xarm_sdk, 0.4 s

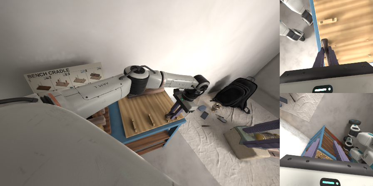R 477 -277 175, 2 26 -96, -100 7 0, 56. L 493 22 52, -22 18 -96, 67 74 -2, 18. Base. Head 31 47. Camera 138 41 582, 58 35 -74, 52 -86 0
right.set_servo_cartesian([477.4, -277.3, 174.8, -179.8, 15.2, -94.1])
right.set_gripper_position(371)
left.set_servo_cartesian([492.8, 21.9, 52.2, -178.9, -16.6, 137.7])
left.set_gripper_position(120)
base.move(0.0, 0.0, 0.0)
head.move(31.2, 47.4)

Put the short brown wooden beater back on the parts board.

right.set_servo_cartesian([477.3, -277.2, 174.9, -179.8, 15.3, -94.1])
left.set_servo_cartesian([493.0, 22.3, 40.5, -179.0, -16.5, 138.2])
left.set_gripper_position(0)
